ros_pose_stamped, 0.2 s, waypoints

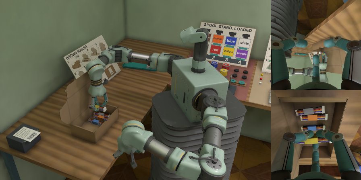R 499 -187 912, -1 0 -100, -32 95 0, 17, tips 0 -15 144, 10 3 145, -21 11 146. L 436 222 970, -1 -57 -82, 87 40 -29, 45, tips 0 31 133, 27 -15 132, -26 -15 133. Base. Camera 607 1079 1817, -20 -82 -54, -97 25 -1
right_pose: {position: {x: 0.4990, y: -0.1868, z: 0.9124}, orientation: {x: 0.161, y: -0.987, z: 0.000, w: 0.004}}
right_gripper: {position: 0.0170}
right_thumb: {thumb_x: 0.0000, thumb_y: -0.0152, thumb_z: 0.1441}
right_index: {index_x: 0.0101, index_y: 0.0031, index_z: 0.1447}
right_middle: {middle_x: -0.0211, middle_y: 0.0109, middle_z: 0.1463}
left_pose: {position: {x: 0.4363, y: 0.2221, z: 0.9701}, orientation: {x: 0.480, y: 0.824, z: -0.261, w: 0.149}}
left_gripper: {position: 0.0450}
left_thumb: {thumb_x: 0.0000, thumb_y: 0.0305, thumb_z: 0.1329}
left_index: {index_x: 0.0266, index_y: -0.0151, index_z: 0.1323}
left_middle: {middle_x: -0.0263, middle_y: -0.0150, middle_z: 0.1325}
base: {forward: 0.0000, left: 0.0000, turn_left: 0.000}

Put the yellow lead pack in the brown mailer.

right_pose: {position: {x: 0.5363, y: -0.1496, z: 0.8892}, orientation: {x: 0.159, y: -0.987, z: 0.000, w: -0.001}}
right_gripper: {position: 0.0015}
right_thumb: {thumb_x: -0.0010, thumb_y: -0.0150, thumb_z: 0.1438}
right_index: {index_x: -0.0053, index_y: 0.0060, index_z: 0.1378}
right_middle: {middle_x: 0.0004, middle_y: 0.0035, middle_z: 0.1355}
left_pose: {position: {x: 0.4363, y: 0.2224, z: 0.9701}, orientation: {x: 0.480, y: 0.824, z: -0.262, w: 0.149}}
left_gripper: {position: 0.0451}
left_thumb: {thumb_x: 0.0000, thumb_y: 0.0313, thumb_z: 0.1330}
left_index: {index_x: 0.0264, index_y: -0.0149, index_z: 0.1322}
left_middle: {middle_x: -0.0269, middle_y: -0.0152, middle_z: 0.1320}
